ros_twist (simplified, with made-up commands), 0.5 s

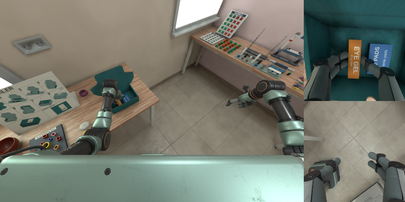R 476 -570 133, 16 -2 -99, -5 -100 2, 66, tips 0 -42 145, 12 41 147, -12 41 147. L 567 274 39, 12 10 -99, 55 -84 -2, 24, tips 0 21 146, 12 -21 146, -12 -20 147. Base. Head 0 57. Camera 123 -1 738, 54 0 -84, 0 -100 0

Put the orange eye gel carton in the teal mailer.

right_twist: {linear: {x: 0.000, y: 0.000, z: 0.000}, angular: {x: 0.00, y: 0.00, z: 0.00}}
right_gripper: {position: 0.066}
right_thumb: {thumb_x: 0.000, thumb_y: 0.000, thumb_z: 0.000}
right_index: {index_x: 0.000, index_y: 0.000, index_z: 0.000}
right_middle: {middle_x: 0.000, middle_y: 0.000, middle_z: 0.000}
left_twist: {linear: {x: 0.000, y: -0.001, z: -0.026}, angular: {x: 0.00, y: 0.00, z: 0.00}}
left_gripper: {position: 0.027}
left_thumb: {thumb_x: 0.000, thumb_y: 0.013, thumb_z: 0.004}
left_index: {index_x: 0.000, index_y: -0.009, index_z: 0.002}
left_middle: {middle_x: 0.000, middle_y: -0.010, middle_z: 0.002}
cmd_vel: {linear: {x: 0.000, y: 0.000}, angular: {z: 0.000}}
head: {pan: 0.00, tilt: 0.00}
